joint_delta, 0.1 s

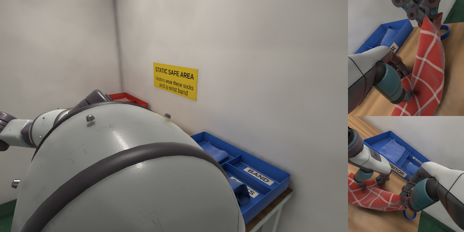R joints 58 51 -84 136 20 -83 81, 453 -91 136, -1 0 -100, 100 8 -1, 0, tips 21 49 153, 32 64 154, 6 61 154. L joints 20 32 -44 117 23 -67 18, 493 33 21, -1 0 -100, -82 57 1, 42, tips 21 -27 153, 30 -89 155, 6 -89 154. Torso joints 571. Base. Camera 283 -411 477, 54 76 -36, 82 -58 1

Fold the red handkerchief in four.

R501500500500500500500500t503530487i497484492m501490495 L501499499497499500499501t500500501i500499500m499500500 B500500500
